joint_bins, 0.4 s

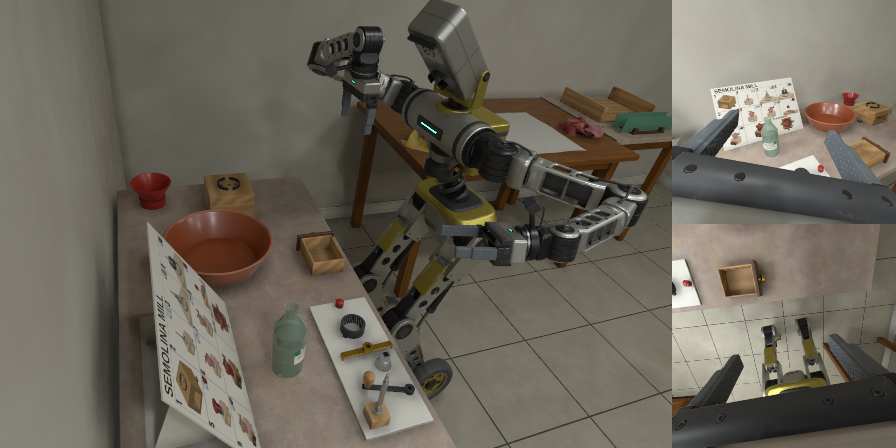R joints 110 17 -67 97 -65 115 -90, 339 -33 356, 0 0 -100, 0 -100 0, 110. L joints 85 119 -84 110 -7 37 -98, 389 462 326, 88 -46 -9, -47 -84 -29, 110. Torso joints 355. Base. Camera 986 991 856, -43 -70 -57, -89 45 12

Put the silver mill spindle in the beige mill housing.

128 128 128 129 129 128 129 255 128 129 128 129 128 128 128 255 128 211 126 115
